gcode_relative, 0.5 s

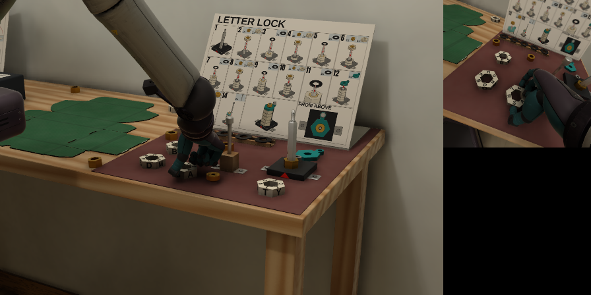R 325 -327 9, 3 37 -93, 100 -9 0, 35, tips 15 13 110, 15 81 111, 6 44 74, -10 40 66, -21 39 59. Base. Camera -751 -866 465, 87 37 -32, 39 -92 1

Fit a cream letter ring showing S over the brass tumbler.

G91 G1 X0.0 Y0.0 Z0.0 A0.0 B0.0 C0.0 S12.9
M100 (thumb) 1.0 10.8 -3.8
M100 (index) 1.6 -10.5 -4.4
M100 (middle) 0.0 0.0 -1.5
M100 (ring) 0.0 0.0 -1.0
M100 (little) -0.2 0.5 -1.0
